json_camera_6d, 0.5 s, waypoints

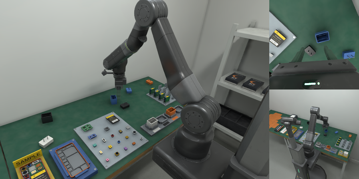R -101 32 1087, -6 87 48, -10 -49 87, 68. Base. Camera 643, 6 -87 -48
{"arm": {"position": [-0.101, 0.032, 1.087], "rotation": [-0.993, -0.005, -0.116, -0.099, -0.486, 0.869], "gripper": 0.068}, "base": [0.000, 0.000, 0.000]}

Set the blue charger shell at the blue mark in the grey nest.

{"arm": {"position": [-0.134, 0.027, 1.122], "rotation": [-0.966, 0.064, -0.252, -0.250, -0.488, 0.836], "gripper": 0.068}, "base": [0.000, 0.000, 0.000]}
